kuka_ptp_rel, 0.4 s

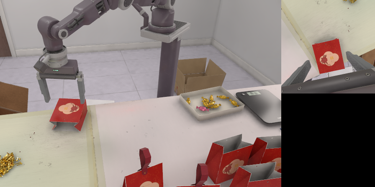R joints -2 76 -20 38 18 72 140, 653 -87 112, -6 -3 -100, 50 -87 0, 110. Camera 1095 471 581, -72 -42 -55, -52 85 3

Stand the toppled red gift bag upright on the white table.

PTP_REL {A1 0.15, A2 2.88, A3 0.36, A4 -0.55, A5 0.22, A6 -2.36, A7 0.13}
